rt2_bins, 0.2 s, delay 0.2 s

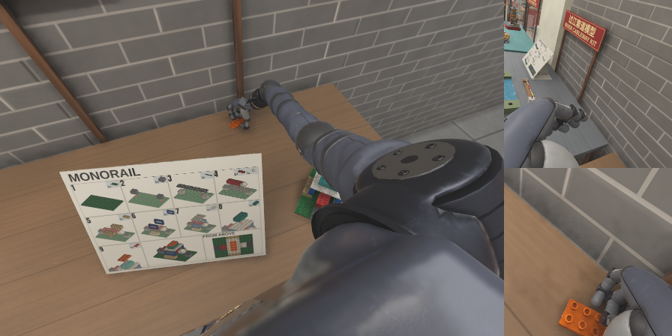R 651 -429 -2, 0 26 -97, 100 2 0, 24, tips 16 20 106, 16 75 107, 6 43 74, -10 40 66, -21 39 60. L 420 369 560, 73 -39 -56, -52 -85 -8, 96, tips 15 12 123, 21 -106 124, 4 -106 125, -13 -107 122, -28 -104 102. Base. Head -40 56. Camera 105 -45 680, 43 -36 -83, -64 -77 0

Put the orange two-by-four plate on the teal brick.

0 128 128 128 128 128 128 210 127 127 128 128 129 128 129 128 127 128 128 127 128 128 127 128 128 128 128 128 128 0 128 128 128 128 128 128 128 128 128 128 128 128 128 128 128 128 128 128 128 128
